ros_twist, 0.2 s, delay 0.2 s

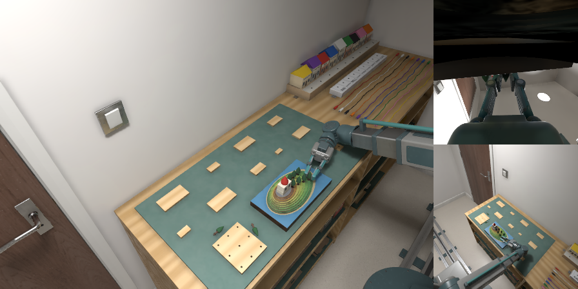R 542 164 900, -20 97 -14, -98 -21 -4, 15. Base. Camera 247 843 1696, 56 -47 -68, -69 -72 -7

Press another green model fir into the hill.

twist: {linear: {x: 0.000, y: 0.000, z: 0.000}, angular: {x: 0.00, y: 0.00, z: 0.00}}
gripper: {position: 0.030}
cmd_vel: {linear: {x: 0.000, y: 0.000}, angular: {z: 0.00}}
